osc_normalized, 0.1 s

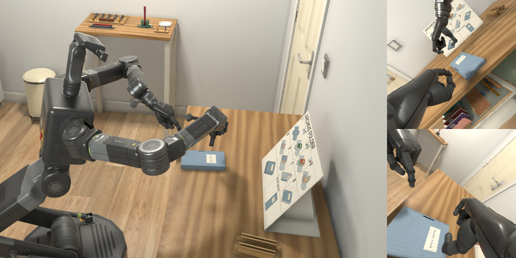R 610 -200 109, 7 12 -99, 48 87 14, 29, tips 16 17 107, 16 77 108, 6 44 74, -10 40 66, -22 39 60. L 462 -39 81, 17 -12 -98, -80 56 -21, 0, tips 33 -78 95, 29 -109 121, 5 -40 64, -10 -38 59, -22 -38 55. Base. Camera 10 -1590 1098, 29 80 -53, 95 -32 5

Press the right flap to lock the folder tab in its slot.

[-0.004, -0.017, 0.020, 0.000, 0.000, 0.000, 0.40, 0.000, 0.000, 0.000, 0.000, 0.000, 0.000, 0.000, 0.000, 0.000, 0.000, 0.000, 0.000, 0.000, 0.000, 0.000, -0.005, 0.020, 0.025, 0.000, 0.000, 0.000, 1.00, 0.000, 0.000, 0.000, 0.000, 0.000, 0.000, 0.000, 0.000, 0.000, 0.000, 0.000, 0.000, 0.000, 0.000, 0.000, 0.000, 0.000, 0.000]
